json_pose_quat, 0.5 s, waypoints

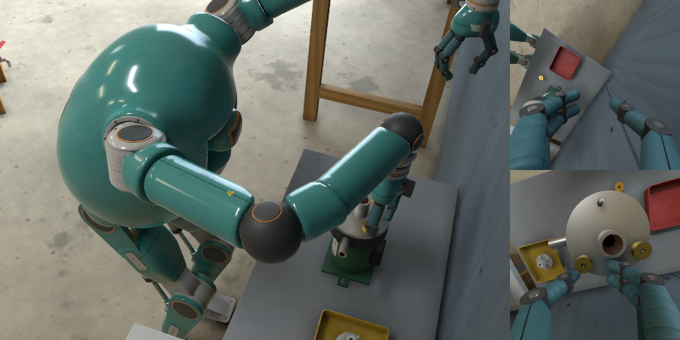R 519 -97 192, 0 -1 -100, 19 98 -1, 36, tips 0 -29 146, 12 24 147, -12 24 147. L 599 200 375, 0 0 -100, 87 50 0, 41, tips 0 30 145, 12 -29 146, -12 -29 146. Base. Camera 522 -857 1098, -22 65 -73, 94 34 1
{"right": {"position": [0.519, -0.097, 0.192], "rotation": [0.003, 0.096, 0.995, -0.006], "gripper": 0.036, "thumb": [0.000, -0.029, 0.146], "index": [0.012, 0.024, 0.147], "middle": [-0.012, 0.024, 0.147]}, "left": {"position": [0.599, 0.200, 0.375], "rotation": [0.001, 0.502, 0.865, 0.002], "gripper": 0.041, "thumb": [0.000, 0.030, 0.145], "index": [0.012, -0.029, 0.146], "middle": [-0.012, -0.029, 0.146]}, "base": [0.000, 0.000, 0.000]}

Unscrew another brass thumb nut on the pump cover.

{"right": {"position": [0.503, -0.112, 0.191], "rotation": [0.003, 0.426, 0.905, 0.000], "gripper": 0.028, "thumb": [0.000, -0.022, 0.145], "index": [0.012, 0.023, 0.147]}, "left": {"position": [0.600, 0.201, 0.374], "rotation": [0.001, 0.502, 0.865, 0.001], "gripper": 0.042}}
